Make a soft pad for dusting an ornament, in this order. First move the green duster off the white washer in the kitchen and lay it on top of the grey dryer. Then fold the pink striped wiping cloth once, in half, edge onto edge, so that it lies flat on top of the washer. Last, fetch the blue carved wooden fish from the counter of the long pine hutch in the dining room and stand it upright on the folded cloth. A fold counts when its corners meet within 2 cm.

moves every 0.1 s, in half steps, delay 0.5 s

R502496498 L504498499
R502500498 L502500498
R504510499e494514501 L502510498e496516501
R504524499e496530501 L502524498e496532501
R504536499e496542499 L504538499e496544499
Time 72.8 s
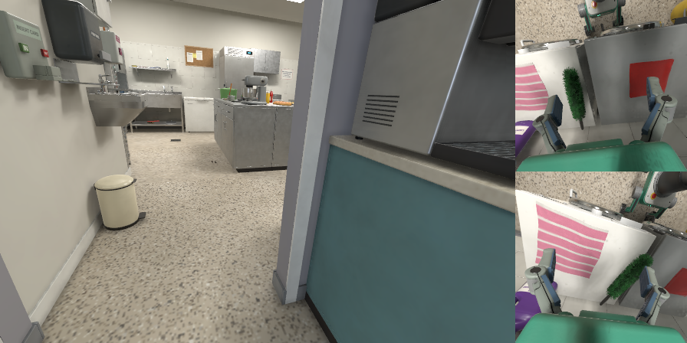C520 R000478999500600500538500408116e000383999 L000472999500600500538500408116e000391999

R502544500e492546501 L504546499e494548501
R502550500e488546502 L502552498e494548501
R502548498e490544503 L502546498e494548501
R502540498e494544501 L502540500e496546501
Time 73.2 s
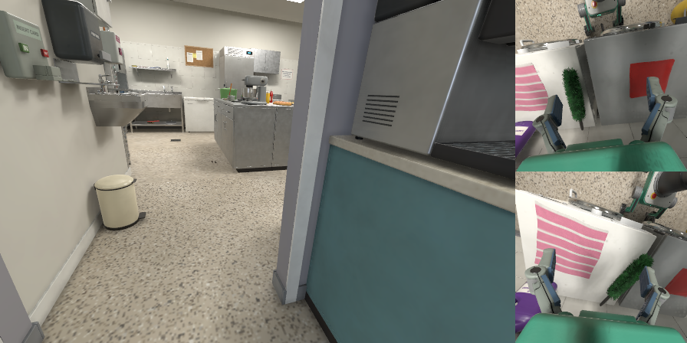C520 R000480999500600500538500408116e000383999 L000474999500600500538500408116e000392999

R504536499e496544499 L504538499e498544502
R504538499e496544499 L504540499e496546501
R504538499e496544501 L504538499e496546499
R502538498e496544501 L502538498e496546499
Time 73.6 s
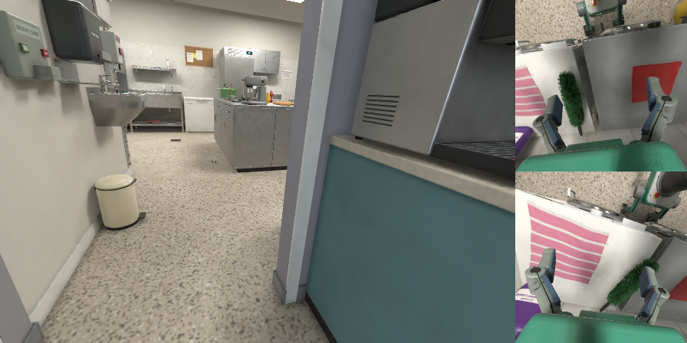C520 R000491999500600500538500408116e000392999 L000485999500600500538500408116e000401999

R502536498e496544501 L502538498e496544499
R502538498e494544501 L504538499e496546501
R504540501e494544501 L504540501e496546501
R504540501e494544499 L502538498e496546501
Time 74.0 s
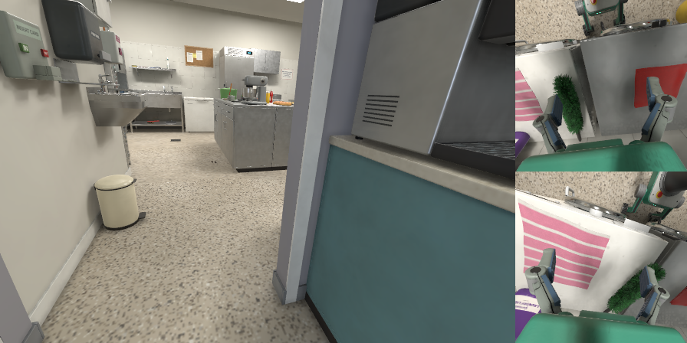C520 R000500999500600500538500408116e000401999 L000494999500600500538500408116e000410999

R502536498e496544499 L502536498e496544499
R502528498e500542498 L502530498e498544500
R502516498e502534500 L504518499e500534500
hold
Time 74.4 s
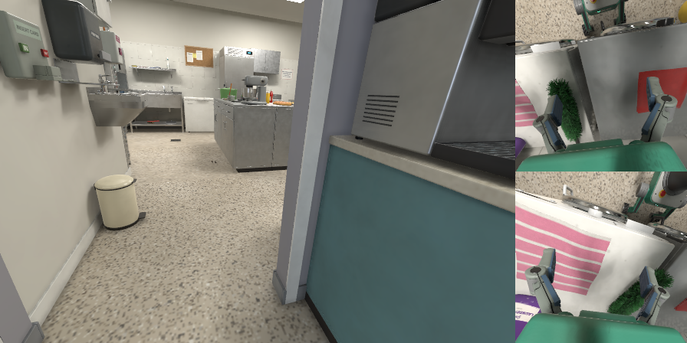C520 R000508999500600500538500408116e000410999 L000502999500600500538500408116e000419999

L502498500
hold
hold
hold
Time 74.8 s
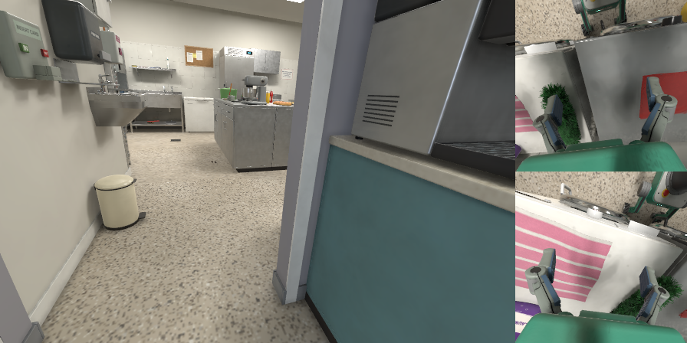C520 R000516999500600500538500408116e000419999 L000510999500600500538500408116e000428999

L504498499 B500499500
B500495500
B500487499
B500479498
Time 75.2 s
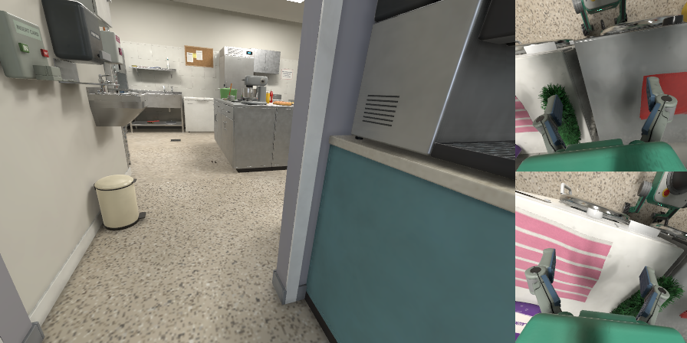C520 R000516999500600500538500408116e000421999 L000510999500600500538500408116e000430999

B500470497
B500462496
B499455496
B499449495
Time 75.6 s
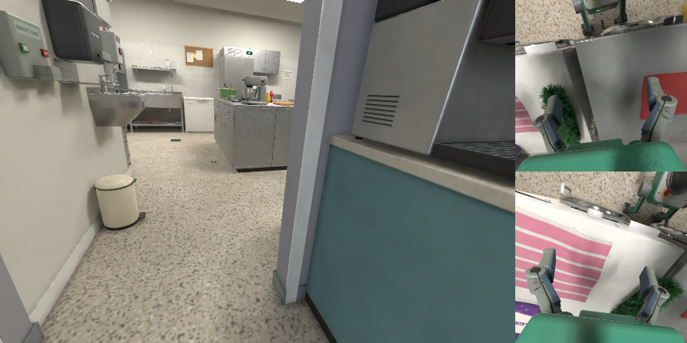C520 R000516999500600500538500408116e000421999 L000510999500600500538500408116e000430999

B499444495
B500439494
B499435494
B499432494
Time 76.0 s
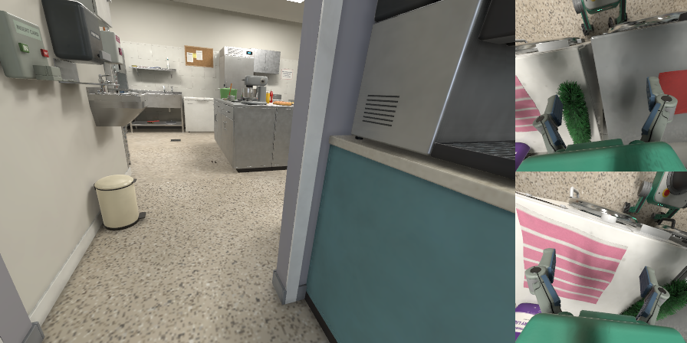C520 R000516999500600500537500407116e000421999 L000510999500600500537500407116e000430999

B499429493
B500427493
B499426493
B499426493
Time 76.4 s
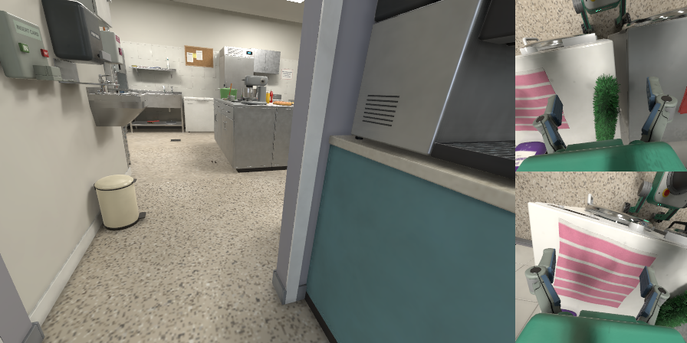C520 R000516999500600500536500407116e000421999 L000511999500600500536500407116e000430999

B499427493
B499431493
B499434494
B499438494
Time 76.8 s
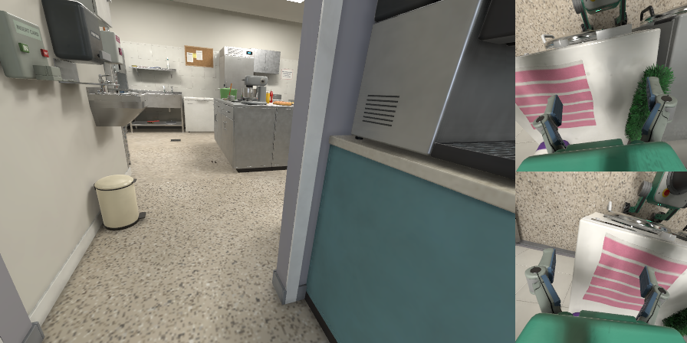C520 R000516999500600500534500406116e000421999 L000511999500600500534500406116e000430999

B500442494
B500448495
B500454496
B499461496
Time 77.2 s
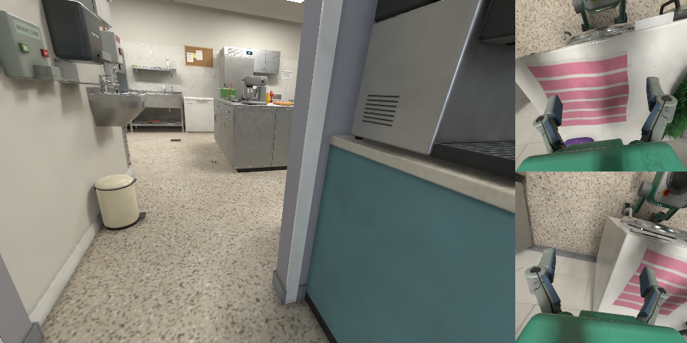C520 R000517999500600499532499405116e000421999 L000511999500600500532499405116e000430999

B499469497
B500477498
B500485499
B500493499
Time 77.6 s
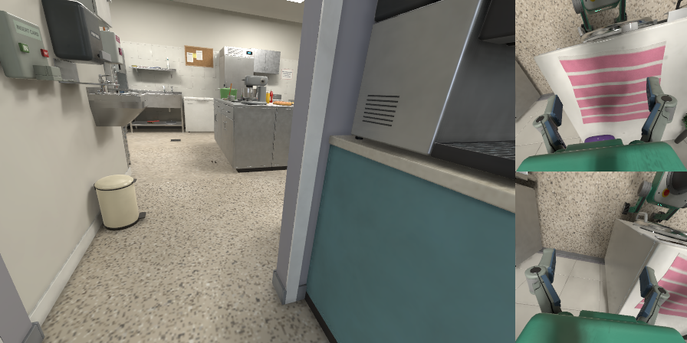C520 R000517999500600500531499405116e000421999 L000511999500600500531499405116e000430999

hold
hold
hold
hold
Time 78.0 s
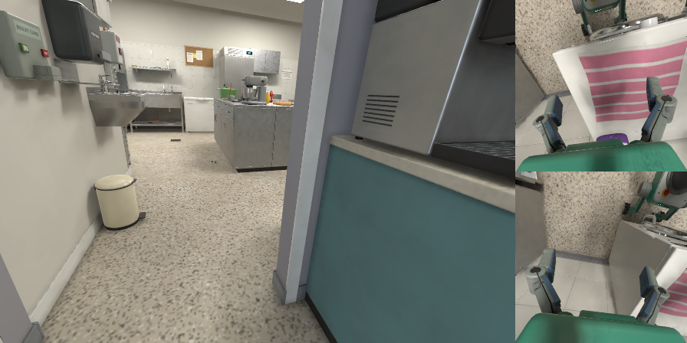C520 R000517999500600499530499405116e000421999 L000510999500600500530499405116e000430999

hold
hold
hold
hold
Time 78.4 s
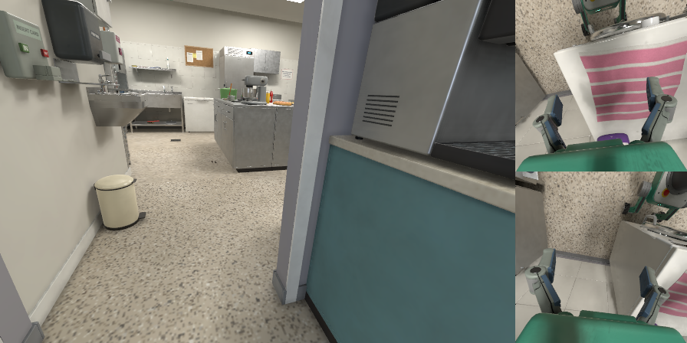C520 R000516999500600500530500405116e000421999 L000510999500600500530500405116e000430999

hold
E501500
E515496
E542488
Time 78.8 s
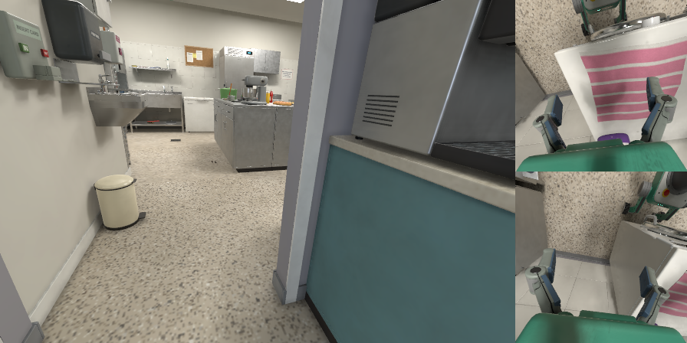C520 R000516999500600500530500405116e000421999 L000511999500600500530500405116e000430999

E575479
E597472
E599471
E579477
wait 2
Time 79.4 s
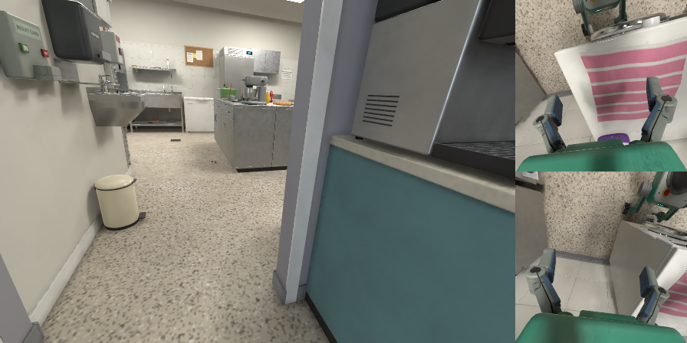C520 R000516999500600500530500405116e000421999 L000511999500600500530500405116e000430999

hold
hold
hold
hold
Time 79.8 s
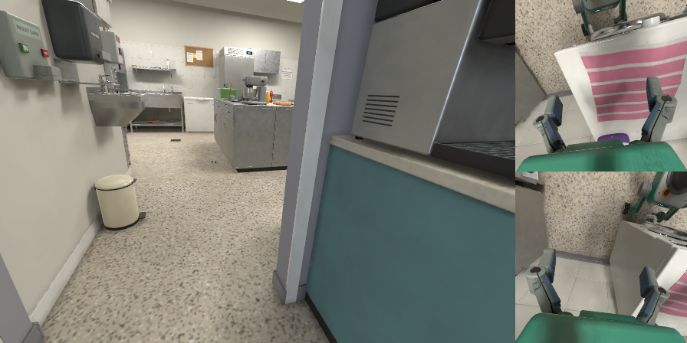C520 R000516999500600500530500405116e000421999 L000511999500600500530500405116e000430999

hold
L501498487
L501500472499500502500
L498502450501502503500
L497504430500502504500
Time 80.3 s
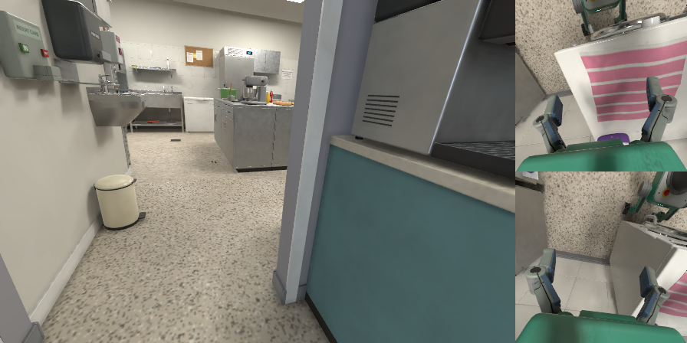C520 R000516999500600500530500405116e000421999 L000511999500600500530500405116e000430999

L493506409500502504500
L492508399499504506500
L493508394499504506500e512500432
L494508393499504506500e512502432
L492508391497502505500e511504434
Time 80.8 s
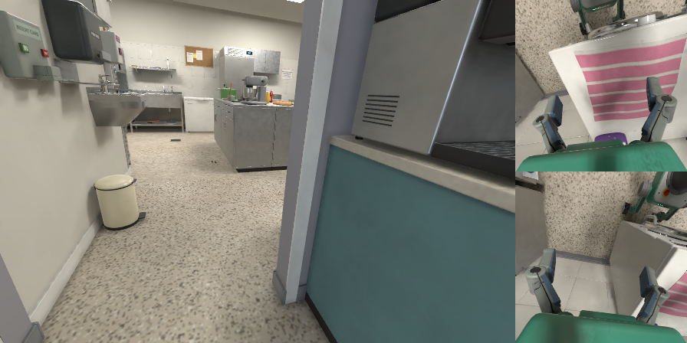C520 R000516999500600500530500405116e000421999 L000511999499600500529500404116e000429999

L493508394497502505500
L493510394499504506500
L493508394499504506500
L494508393497504505500
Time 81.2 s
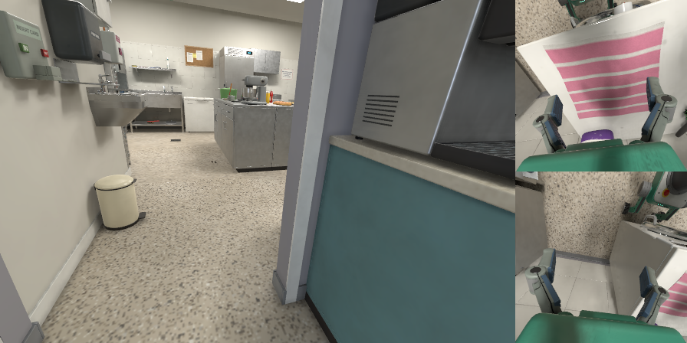C520 R000516999500600500530500405116e000421999 L000514999495600499527501404116e000428999

L491508393496502507500e515518438
L491508393497502508500e516522437
L492510391499504506500
L493508394499504506500
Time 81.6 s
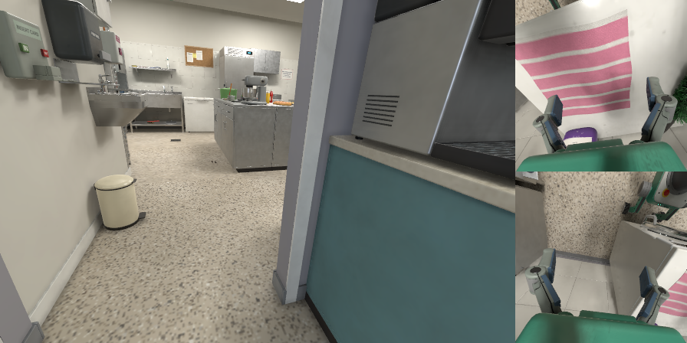C520 R000516999500600500530500405116e000421999 L000516999491600499524501403116e000429999

L493508394497502505500
L493508394497502505500
L493508397499504506500e512532446
L491506408499502506500e510532450
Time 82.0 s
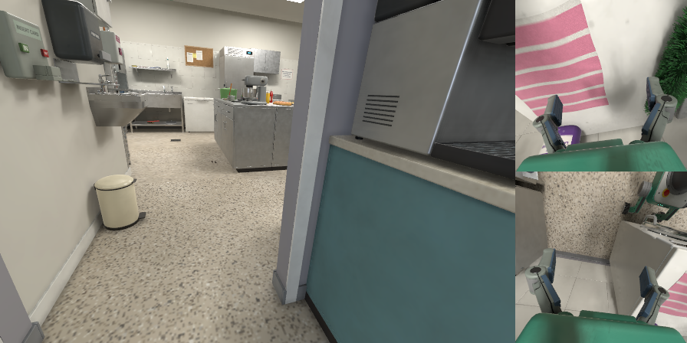C520 R000516999500600500530500405116e000421999 L000518999486599498522501402116e000433999

L495506421497502505500
L496502446
L498500466
L500498486499500502500
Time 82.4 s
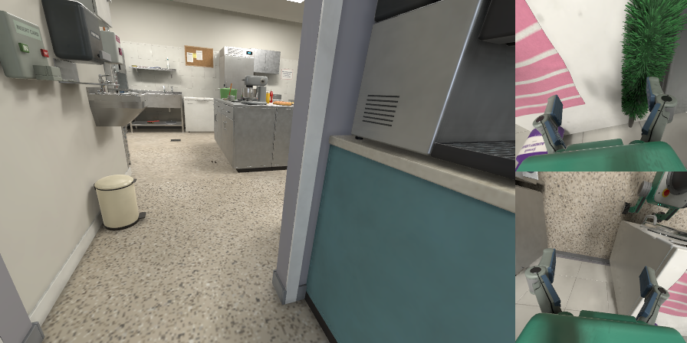C520 R000516999500600500530500405116e000421999 L000521999483598497520500402116e000438999

hold
hold
hold
L501496503
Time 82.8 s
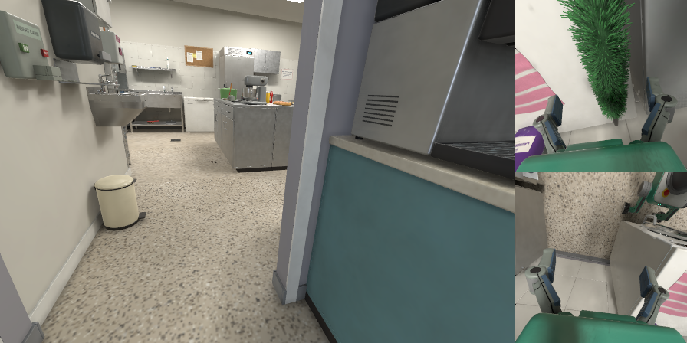C520 R000516999500600500530500405116e000421999 L000522999480598497518500402116e000441999

hold
L502494504
L501492506
hold
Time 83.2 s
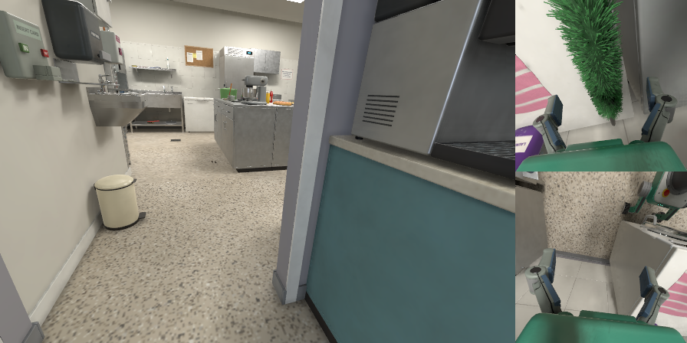C520 R000516999500600500530500405116e000421999 L000523999480598496518500402116e000442999

hold
hold
L494502501
L482508498
L464516497
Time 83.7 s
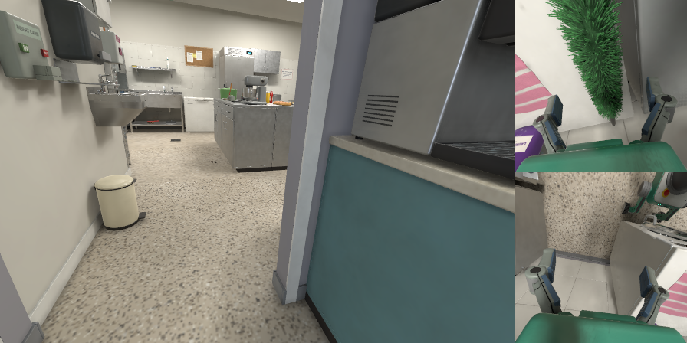C520 R000516999500600500530500405116e000421999 L000522999479598496518500402116e000442999

L451524496
L439532493
L433536491
L431536493e430554511
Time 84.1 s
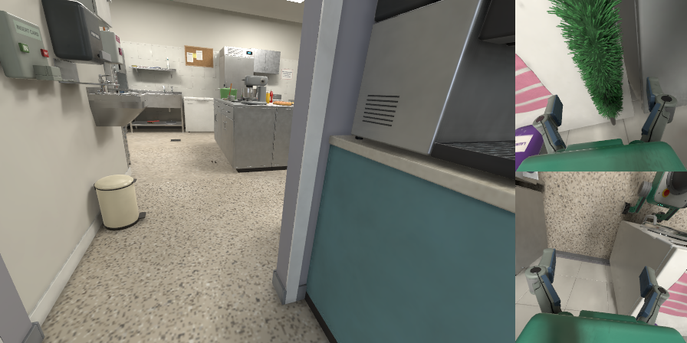C520 R000516999500600500530500405116e000421999 L000523999480598496518500402116e000443999

L436536493
L444534491
L452530494
L461524495
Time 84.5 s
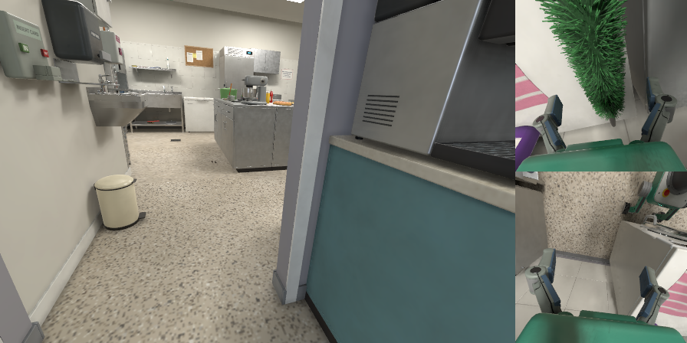C520 R000516999500600500530500405116e000421999 L000529999480598497518500402116e000447999

L470520495
L480514497
L488506500
L494500501
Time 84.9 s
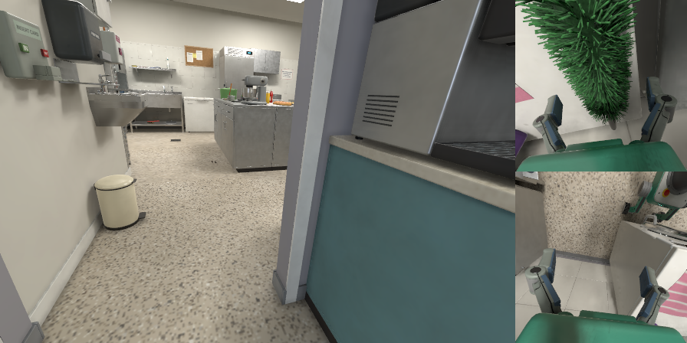C520 R000516999500600500530500405116e000421999 L000537999480598497518500402116e000458999

hold
hold
L502496501500500500477
hold
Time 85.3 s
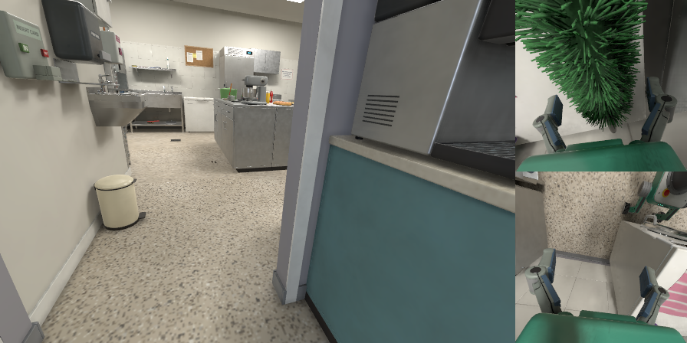C520 R000516999500600500530500405116e000421999 L000542999480598497518500402116e000464999

hold
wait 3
L503496502499500502477
hold
hold
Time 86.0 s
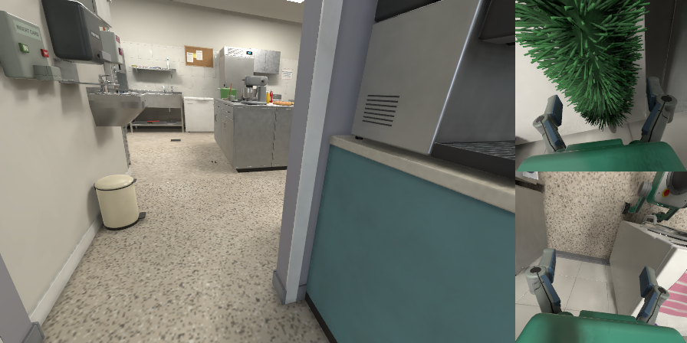C520 R000516999500600500530500405116e000421999 L000542999480598497518500402116e000465999

hold
L502496501500500500477
hold
hold
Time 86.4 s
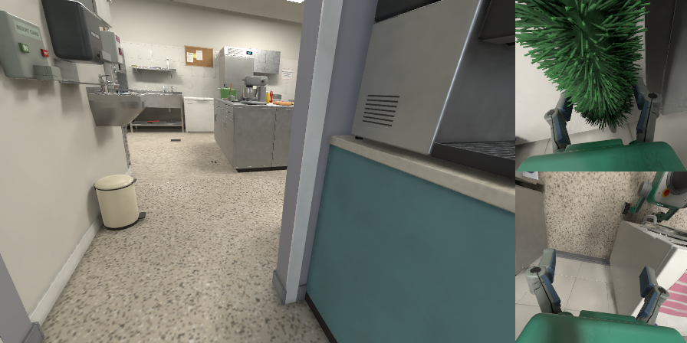C520 R000516999500600500530500405116e000421999 L000542999479598496518500402080e000465999

hold
L501496503500500500490
L501496503500500500490
L502496501500500500490
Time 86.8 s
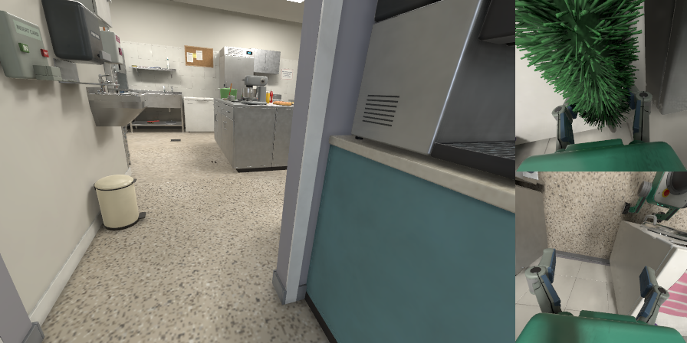C520 R000516999500600500530500405116e000421999 L000542999479598496518500402064e000465999

hold
hold
hold
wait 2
L506490501
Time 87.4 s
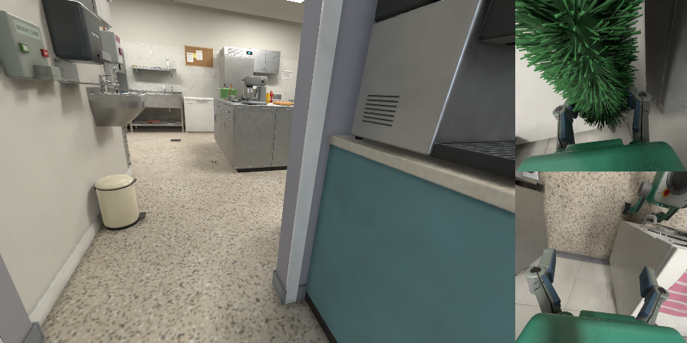C520 R000516999500600500530500405116e000421999 L000542999479598496518500402063e000465999

L509480501
L515468495
L521462489
L530462474500498500500
L539464456500496500500
L545476436500494500500e534498464
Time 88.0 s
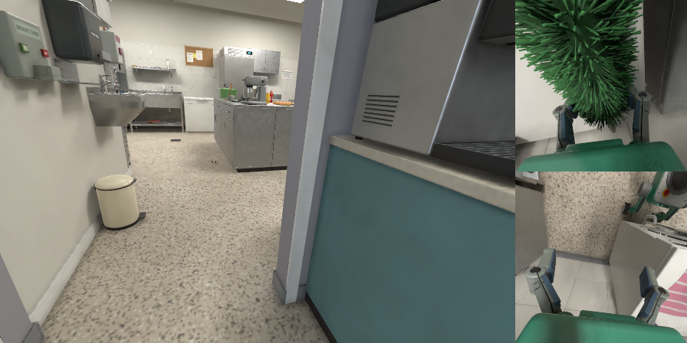C520 R000516999500600500530500405116e000421999 L000541999479598496518500402063e000465999

L547484421500494500500e535506458
L548494415498494499500e534512460
L550494411498494499500
L552496412500492500500
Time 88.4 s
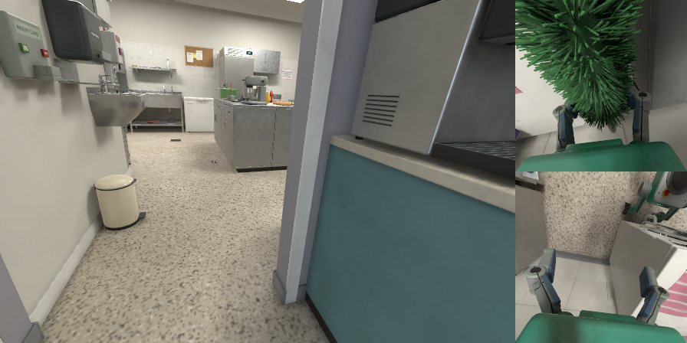C520 R000516999500600500530500405116e000421999 L000535999479598496519500402063e000460999

L549496413500492500500
L545500420498494499500
L539506433498496499500
L528516451500496500500
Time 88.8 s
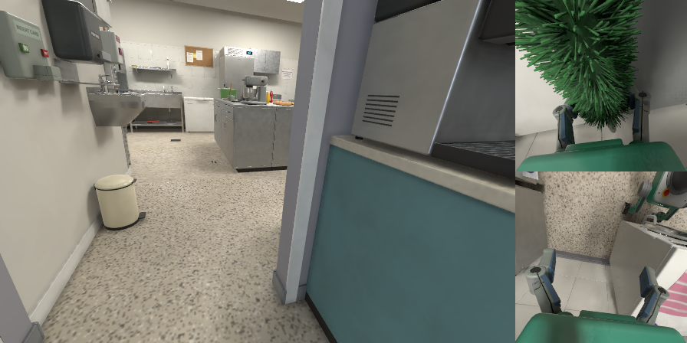C520 R000516999500600500530500405116e000421999 L000532999480598495523500403063e000460999

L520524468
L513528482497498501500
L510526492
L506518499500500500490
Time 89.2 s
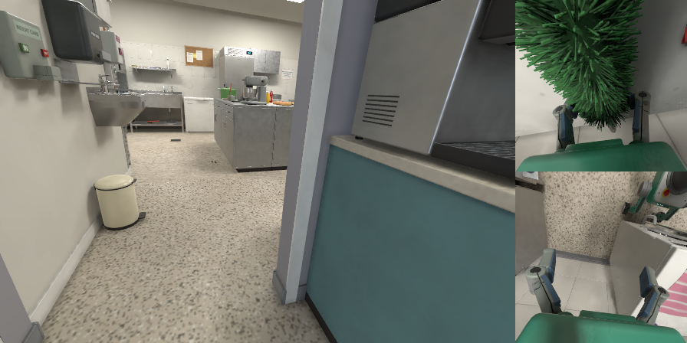C520 R000516999500600500530500405116e000421999 L000533999480598494527500404063e000462999

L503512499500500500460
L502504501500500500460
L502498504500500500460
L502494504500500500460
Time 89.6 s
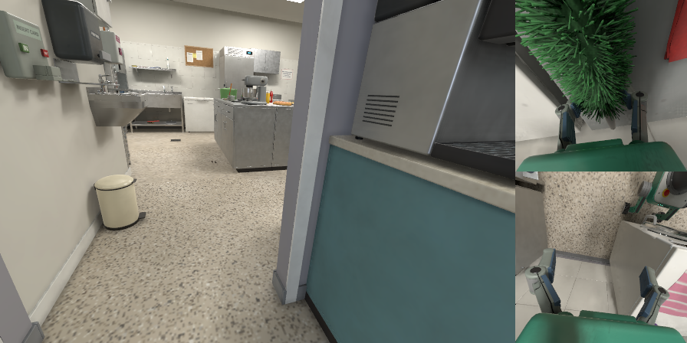C520 R000516999500600500530500405116e000421999 L000540999480598494529500404053e000466999

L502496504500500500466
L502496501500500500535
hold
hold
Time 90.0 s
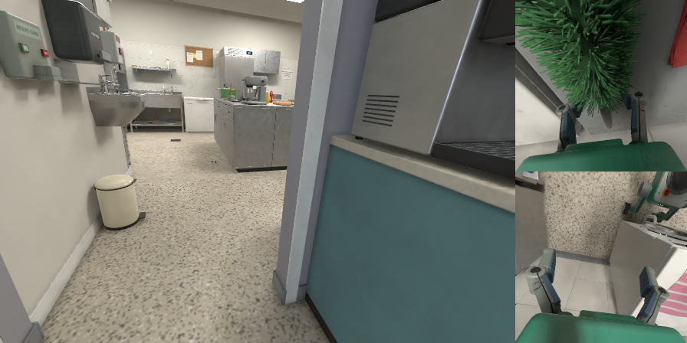C520 R000516999500600500530500405116e000421999 L000542999480598494529500404033e000467999

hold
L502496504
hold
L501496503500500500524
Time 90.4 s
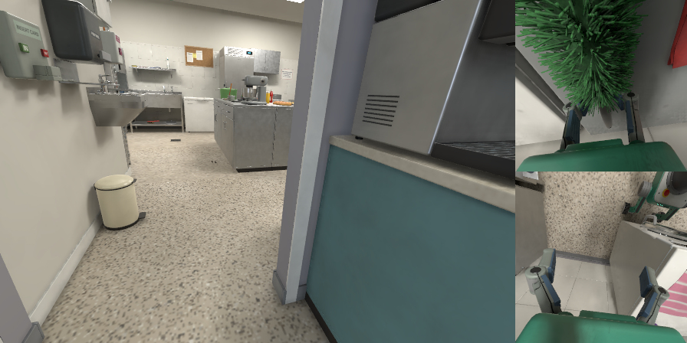C520 R000516999500600500530500405116e000421999 L000542999481598494529500404026e000467999

hold
hold
hold
hold
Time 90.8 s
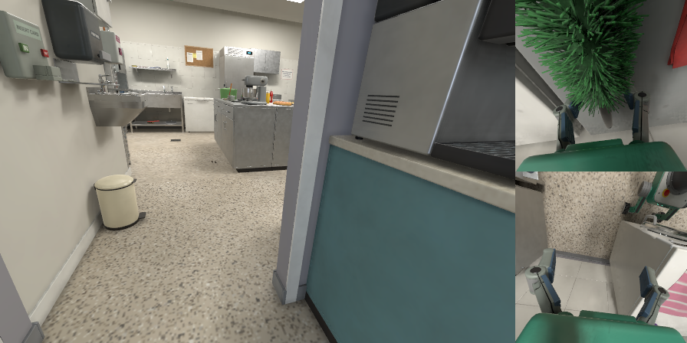C520 R000516999500600500530500405116e000421999 L000542999481598494529500404062e000467999

hold
hold
hold
L503494502
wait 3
R497504493500496500485 L502488504
R493512481500490500472 L502476504
R483524466500484500500 L502460504
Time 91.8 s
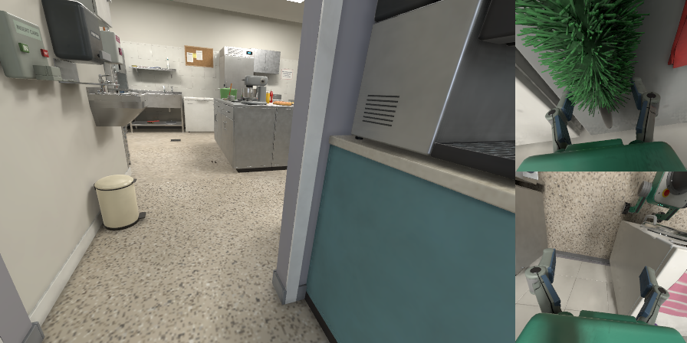C520 R000516999500600500530500405116e000421999 L000542999481598494529500404086e000467999

R474532451500478500461 L500448507500502500495
R469538436500472500500 L495446520498506499500
R465538427499466502469 L488452535498512499490
R464536426497464501500e469510504 L481466557497520498500
R464530426497464501489e467510508 L475482574498528496495
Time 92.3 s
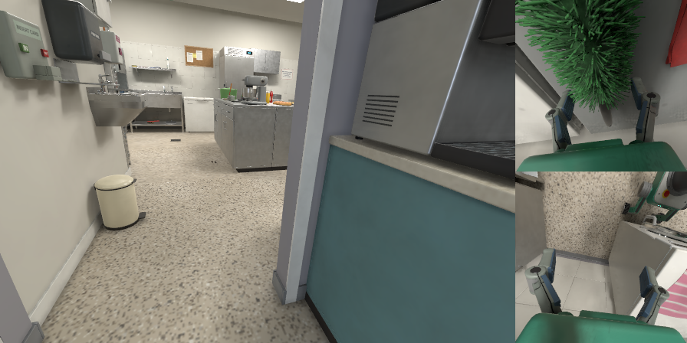C520 R000518999500600500534500406116e000422999 L000539999481598494529500404086e000465999

R464526426499464502500 L469494589498534496500
R465524427499462502494e468518494 L468502593498536496495
R465522427499464502500e465520495 L467504595498536496500
R466520430498464499500e462522493 L468502593498536496496
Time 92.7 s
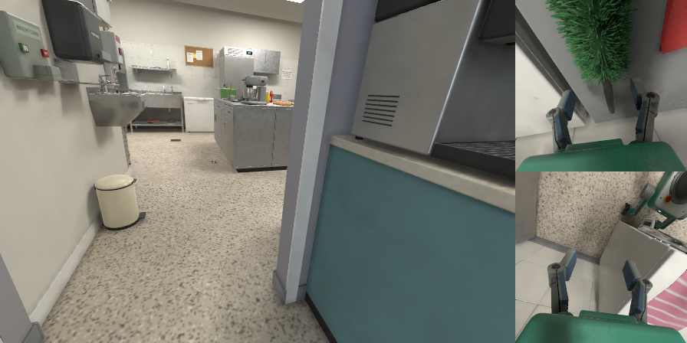C520 R000525999500600501551500414066e000424999 L000530999481598495525500403077e000462999

R467516432498466499500e462522500 L468502589498536496500
R467512435499470502495e463520503 L472506584498536496495
R470508439499474502500 L476506577498536496500
R471504440499474502500 L476504572498536496496
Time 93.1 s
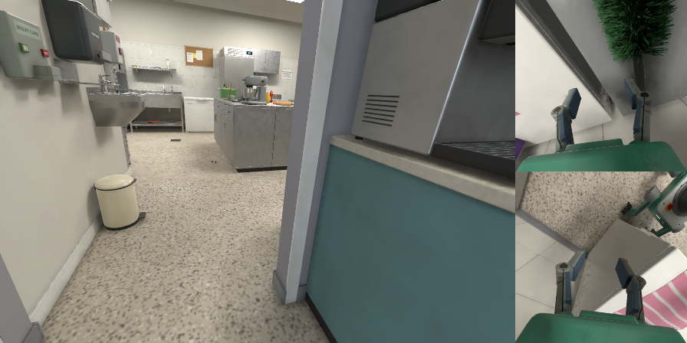C520 R000532999500600500574500433049e000428999 L000529999483598497499497400067e000458999

R473502441499474502500 L477508568498536496500e462522523
R473502441497476501496 L478506566498536496495
R474502444498476499500e464528497 L479506567498536496500
R474502444500474500500e461528499 L477504568498536496496
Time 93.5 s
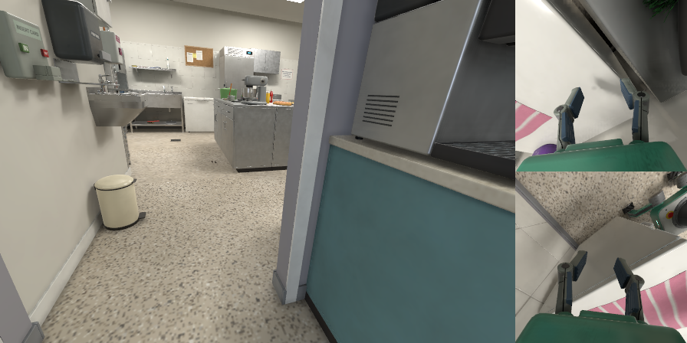C520 R000536999501600501587500450044e000431999 L000531999485599499476496403058e000458999

R471500444499476502500 L477508568498536496500
R471500444499476502495 L478508566498536496495
R474500444500476500500 L479506567498536496500
R475502442500476500500 L478506569498536496496
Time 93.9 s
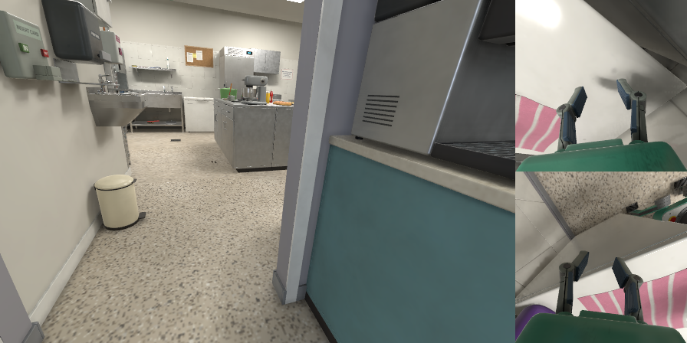C520 R000537999500600500594500467040e000435999 L000533999488599501451495413049e000460999

R472502443499476502500 L477506568498536496500
R472502443497476501496 L477506568498536496495
R474502444497474501500 L478506566498536496500
R473502445500476500500 L479506567498536496500
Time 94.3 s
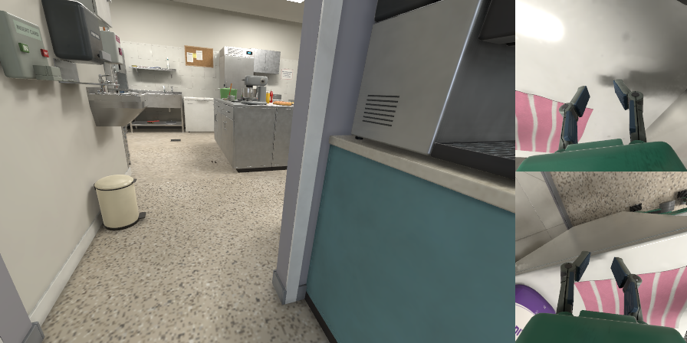C520 R000538999500600501599500487035e000443999 L000535999492600502427496431040e000464999

R477500450500478500500 L482506559498532496500
R481500458499482502500 L484504552498528496500
R487498471499486502500 L488502538498520499500
R493498481499490502500 L494500525498512499500
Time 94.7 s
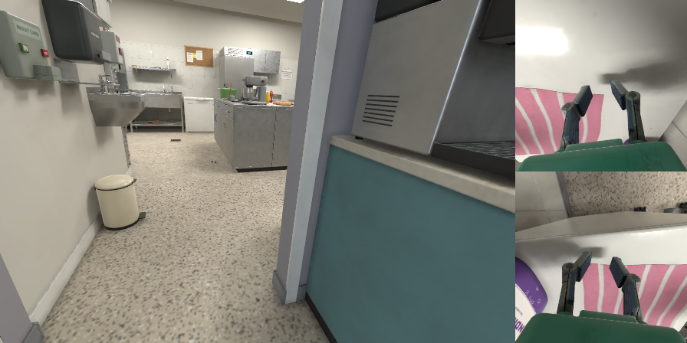C520 R000539999501600500600499505031e000451999 L000537999496600502412497453031e000468999

R498498492 L500500512
R501498498 L503498507500502500500
L503496502
hold
